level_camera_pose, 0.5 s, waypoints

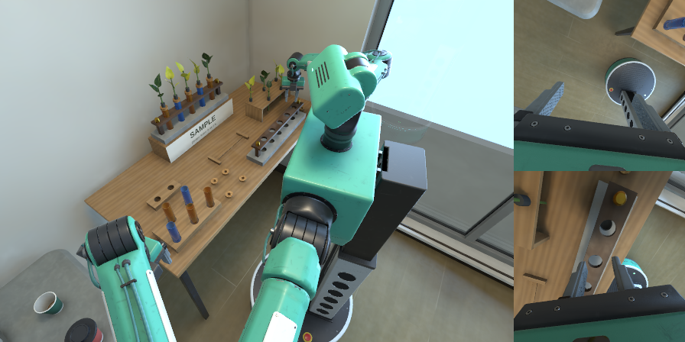R 186 819 1244, -1 100 1, 100 1 -5, 40. L -239 630 212, 0 100 0, 35 0 94, 110. Base. Camera 1852, 0 75 66, 100 0 0
R546705561499600501600501495040 L440657303500600500535500594110 B500500500

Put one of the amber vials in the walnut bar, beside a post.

R528705534499600501600501495051
